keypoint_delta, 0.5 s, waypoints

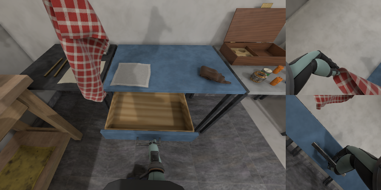R 41 592 159, 2 82 57, 3 -57 82, 0, tips 13 34 103, 17 43 105, 2 42 103. L -222 -102 375, 14 76 63, -16 65 -75, 0, tips 13 -32 106, 18 -42 106, 3 -42 106. Base. Head 2 38. Camera 1284, -1 77 64, 100 1 0

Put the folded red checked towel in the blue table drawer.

R499496494500503496501497503t500495500i501506500m499506500 L500500499500499500500499500t502479492i498512495m501507496 B500500500 E500500
